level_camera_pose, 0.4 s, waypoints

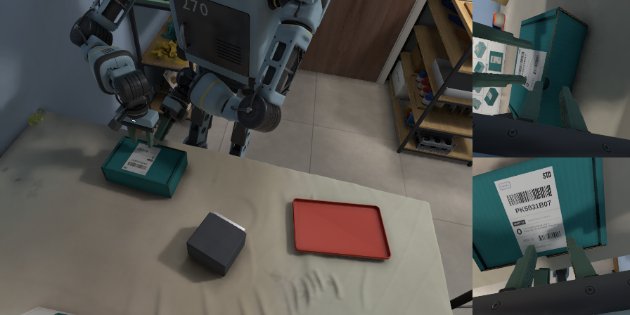R -243 761 680, -2 100 -3, -96 -1 28, 43. L -199 788 728, -43 54 -73, 16 84 52, 25. Base. Camera 863, 5 77 64, 100 -7 0
R439690420498600497404499528043 L450697432457554427516584552025 B500500500

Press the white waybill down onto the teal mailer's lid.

R421676417495599489404499527069 L467686429447559439518578560055 B499500500
